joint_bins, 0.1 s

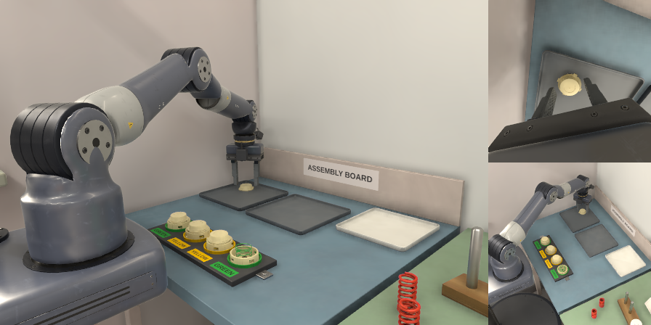R joints -26 79 28 0 73 -7, 660 291 30, 0 1 -100, 55 -84 -1, 56. Torso joints 522. Base. Camera -101 -600 365, 63 74 -23, 76 -65 -4

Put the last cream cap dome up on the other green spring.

128 129 128 128 127 128 131 128 128 128 128
